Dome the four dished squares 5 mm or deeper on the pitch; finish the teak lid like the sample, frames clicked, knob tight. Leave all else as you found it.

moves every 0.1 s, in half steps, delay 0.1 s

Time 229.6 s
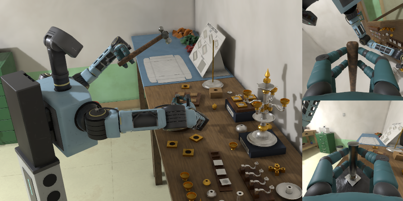C526 R523703652462501593593497538014t518486631i519517630m481516631r481486630e513664543 L465646645519502402542590510019t519517630i519482630m481484631r481518630e393689685

R498502498 L520638499493502550500e488530484
L471384492508500457500e506474515
L441198490522498390500e534426533
R498500498 L433168490522500376500m500542467e560404531
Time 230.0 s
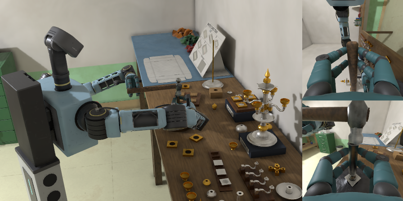C526 R523703652462501593593497538014t518486631i519517630m481516630r481485630e513663542 L471675646518501402506600502019t519517630i519482630m481486630r481521631e389697682

L469366494510500447500e527464510
L514606500493500535500e477536489
L556798506481500606500i500546463m500545464e454586467
R500502500 L559836508479500620500e473580460
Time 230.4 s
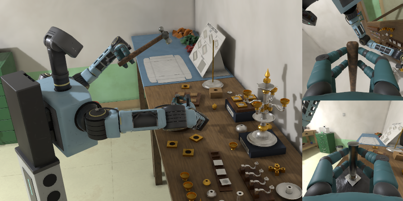C526 R523703652462501593593497538014t518486631i519517630m481516631r481486630e513664543 L465646645519502402542590510019t519517630i519482630m481484630r481518630e393689685

R498504498 L520636499493500550500e488530484
R499502496 L473384492508500457500e506474515
L441200490522498390500e533424535
L433168490522500376500m500542467e560406531
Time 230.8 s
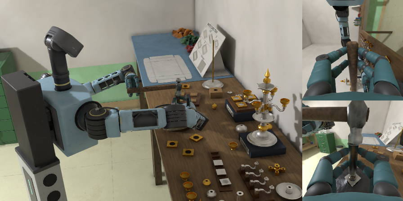C526 R523703652462501593593497538014t518486631i519517630m481516630r481485630e513663542 L471675646518501402506600502019t519517630i519482630m481486630r481521631e389697682

R498500498 L467366493510500447500e525466510
L514606498493502535500e478536487
L556798506481500606500m500545464e454586467
R500502500 L561838509479500620500e473580460
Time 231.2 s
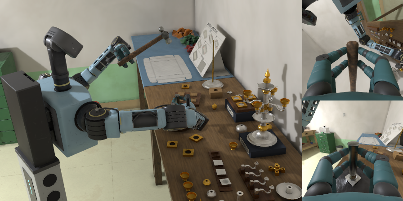C526 R523703652462501593593497538014t518486631i519517630m481516631r481486630e513664543 L465646645519502402542590510019t519517630i519482630m481484631r481518630e393689685

L520638501491500549500e486532484
R499504496 L473384492508500457500e506474515
R499502496 L441198490522498390500e533424535
L433168488522500376500m500542467e560406531
